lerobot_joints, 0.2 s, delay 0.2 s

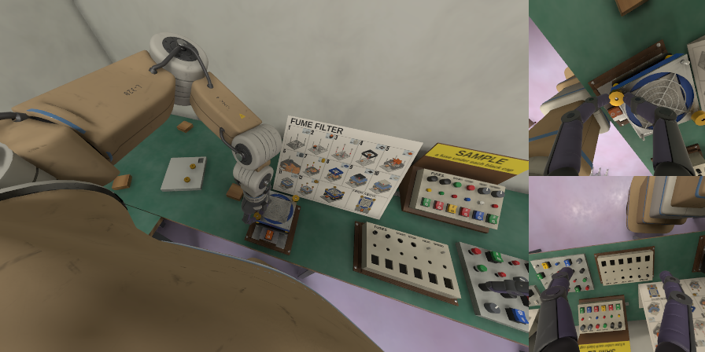R joints 147 60 -128 135 -80 26 69, 271 -365 312, 0 0 -100, 0 100 0, 126, tips 0 -74 146, 0 74 147. L joints 91 16 -117 121 -66 -14 -6, 267 159 98, 0 0 -100, 95 -30 0, 17, tips 0 17 145, 0 -17 146. Torso joints 587. Base. Head 28 55. Camera 80 33 645, 50 27 -82, 47 -88 0
{"right_j1.pos": 146.5, "right_j2.pos": 59.8, "right_j3.pos": -128.5, "right_j4.pos": 135.4, "right_j5.pos": -80.3, "right_j6.pos": 26.4, "right_j7.pos": 68.7, "right_grip.pos": 100, "right_thumb_x.pos": 0.0, "right_thumb_y.pos": -74.4, "right_thumb_z.pos": 146.1, "right_index_x.pos": 0.0, "right_index_y.pos": 73.7, "right_index_z.pos": 146.7, "left_j1.pos": 90.6, "left_j2.pos": 16.1, "left_j3.pos": -117.4, "left_j4.pos": 120.9, "left_j5.pos": -65.7, "left_j6.pos": -13.6, "left_j7.pos": -5.9, "left_grip.pos": 13, "left_thumb_x.pos": 0.0, "left_thumb_y.pos": 16.6, "left_thumb_z.pos": 145.2, "left_index_x.pos": 0.0, "left_index_y.pos": -16.6, "left_index_z.pos": 145.8, "t1.pos": 586.7, "forward.pos": 0.0, "left.pos": 0.0, "turn_left.pos": 0.0, "pan.pos": 28.1, "tilt.pos": 55.0}

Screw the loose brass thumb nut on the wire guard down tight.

{"right_j1.pos": 146.7, "right_j2.pos": 59.7, "right_j3.pos": -128.3, "right_j4.pos": 135.3, "right_j5.pos": -80.4, "right_j6.pos": 26.7, "right_j7.pos": 68.7, "right_grip.pos": 100, "right_thumb_x.pos": 0.0, "right_thumb_y.pos": -74.4, "right_thumb_z.pos": 146.1, "right_index_x.pos": 0.0, "right_index_y.pos": 73.6, "right_index_z.pos": 146.8, "left_j1.pos": 91.6, "left_j2.pos": 16.1, "left_j3.pos": -118.1, "left_j4.pos": 121.3, "left_j5.pos": -65.0, "left_j6.pos": -13.1, "left_j7.pos": -10.1, "left_grip.pos": 1, "left_thumb_x.pos": 0.0, "left_thumb_y.pos": -5.9, "left_thumb_z.pos": 134.5, "left_index_x.pos": 0.0, "left_index_y.pos": 15.3, "left_index_z.pos": 128.2, "t1.pos": 585.5, "forward.pos": 0.0, "left.pos": 0.0, "turn_left.pos": 0.0, "pan.pos": 28.0, "tilt.pos": 54.9}
